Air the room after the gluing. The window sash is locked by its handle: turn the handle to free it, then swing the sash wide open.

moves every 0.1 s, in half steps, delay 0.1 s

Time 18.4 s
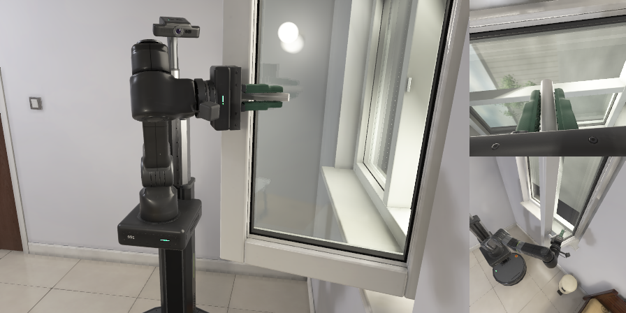C516 R524515419596498526501600502030e446523497

hold
hold
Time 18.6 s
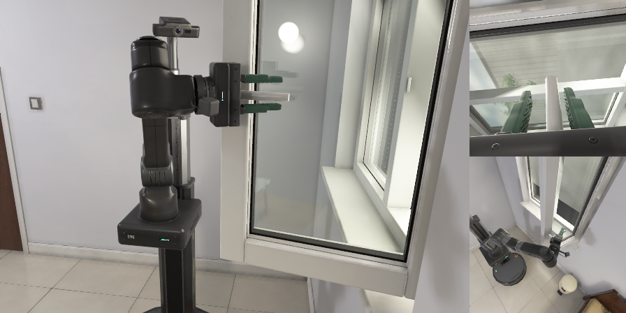C516 R523515419596499526501600502040e446524496

R493504498501502501521
R479504495501506501500
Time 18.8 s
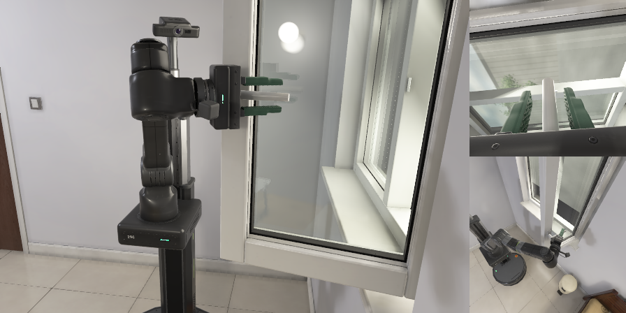C516 R523515419597499526501600502050e446524496

R457504488501508501500
R431500482501508501500
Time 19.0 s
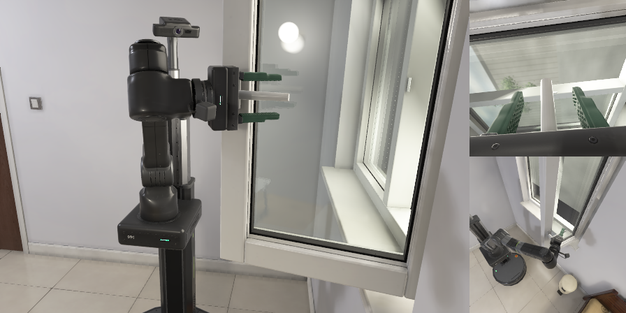C516 R521516418597499524500600503061e444523497

R415500475500510500500
R409498475500512500500
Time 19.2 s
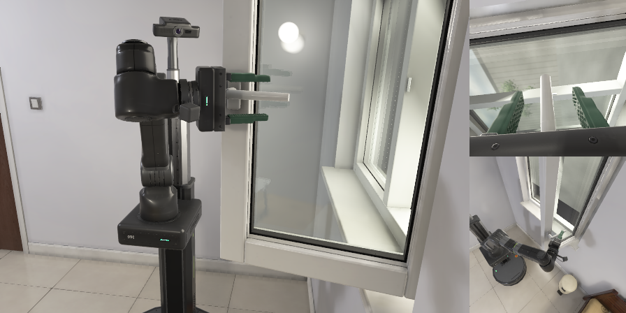C516 R513516415598500520500600504061e440522497

R409498478500512500500
R412498478500512500500
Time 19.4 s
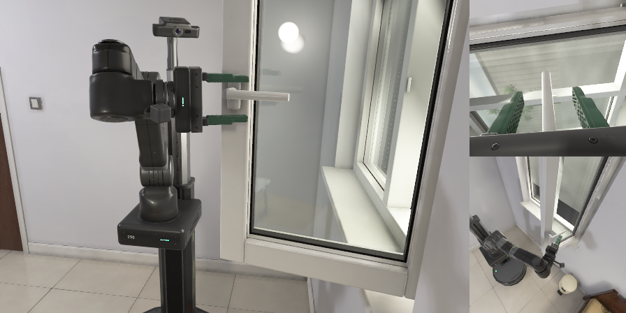C516 R503516412599499516500600504061e435521498

R419498477500510500500
R436498483500508500500
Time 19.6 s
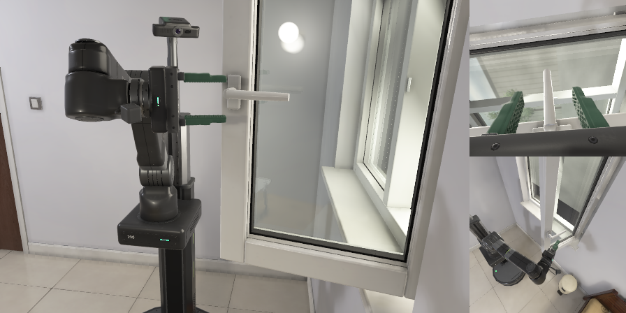C516 R493516409599499511500600504061e431521497

R456498491
R480498499500502500500
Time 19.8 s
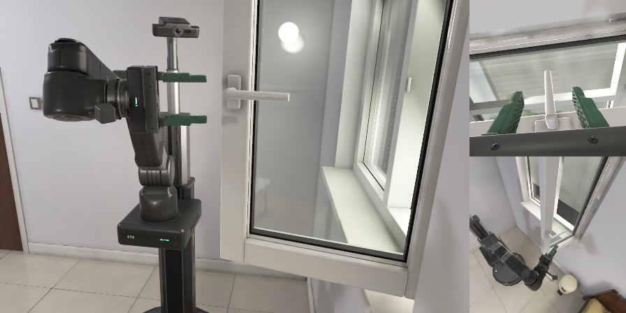C516 R487516407600499509500600504061e429521497

hold
hold
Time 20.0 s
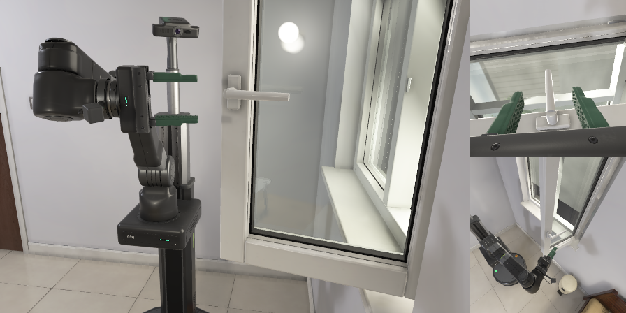C516 R485516407600499508500600504061e429521497

hold
hold
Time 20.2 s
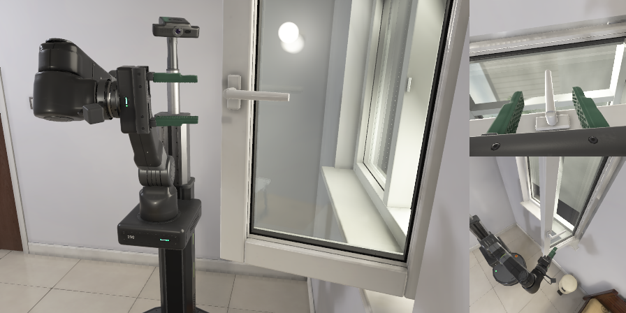C516 R486516407600499508500600504061e429521497

hold
R501498504
R503498506
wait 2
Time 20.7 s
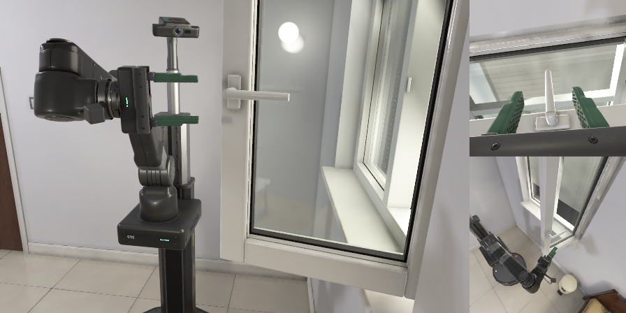C516 R486516408600499508500600504061e429521498

hold
hold
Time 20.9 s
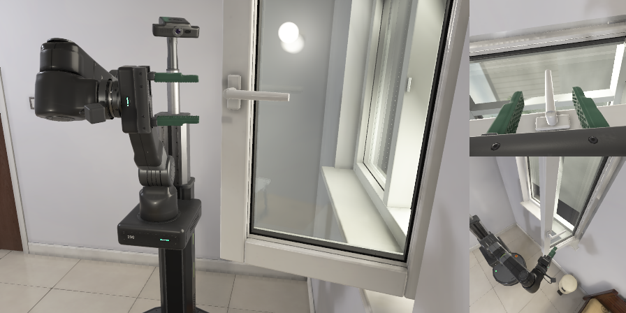C516 R486516408600499508500600504061e429521498

hold
hold
